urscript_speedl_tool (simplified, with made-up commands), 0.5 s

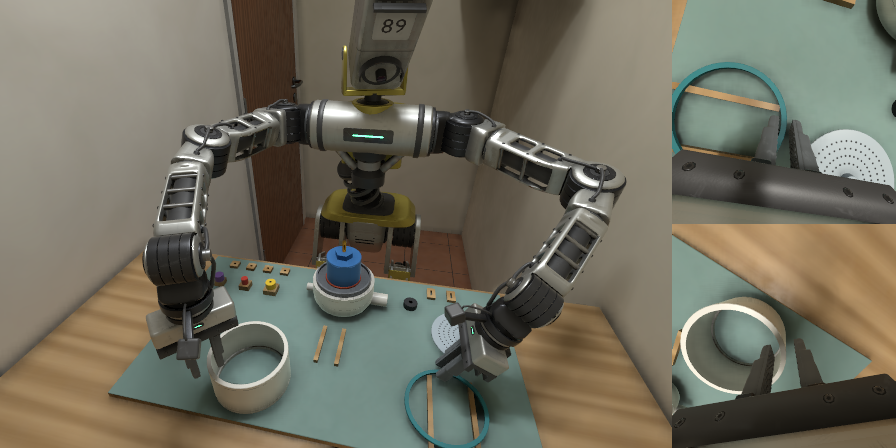R -202 481 348, 0 100 0, -83 0 -55, 26. L 199 549 389, -45 89 9, 20 0 98, 15. Base. Camera 583, 0 53 85, 100 -1 0

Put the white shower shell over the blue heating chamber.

right: speedl(in_tool([0.000, 0.000, 0.000, 0.00, 0.00, 0.00]), a=5)
right: rq_move(194)
left: speedl(in_tool([0.000, 0.000, 0.001, 0.00, 0.00, 0.00]), a=5)
left: rq_move(247)
set_base([0.000, 0.000, 0.000])
